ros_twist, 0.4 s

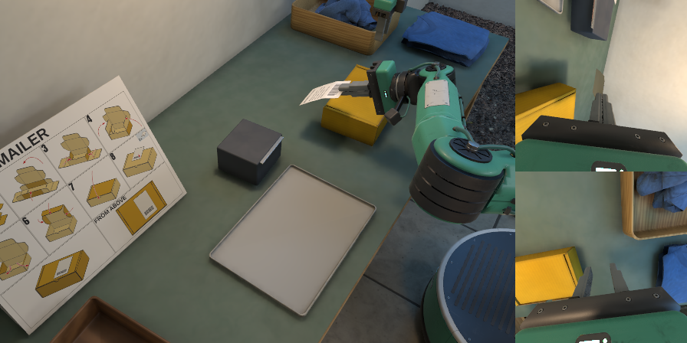R 704 -120 136, -1 0 -100, 6 -100 0, 34. L 656 203 164, 91 6 -40, 40 3 91, 0. Base. Camera 335 1044 838, 37 -56 -74, -82 -57 1

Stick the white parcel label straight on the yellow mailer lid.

right_twist: {linear: {x: 0.000, y: -0.001, z: 0.000}, angular: {x: 0.00, y: 0.00, z: 0.00}}
right_gripper: {position: 0.034}
left_twist: {linear: {x: -0.071, y: -0.228, z: 0.001}, angular: {x: 0.01, y: -0.06, z: -0.02}}
left_gripper: {position: 0.000}
cmd_vel: {linear: {x: 0.000, y: 0.000}, angular: {z: 0.000}}
